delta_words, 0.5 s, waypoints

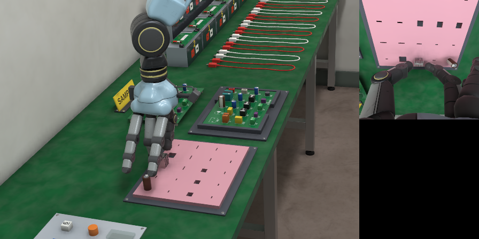R -102 686 1219, -1 100 -2, -35 -2 -93, 30, tips 0 -28 176, 30 125 157, 0 25 178, -30 125 157. Camera 736, -4 45 89, 100 9 0

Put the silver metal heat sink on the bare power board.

R right 1 down 24 ccw 1 close 1t500500500i500500500m500500500r500500500
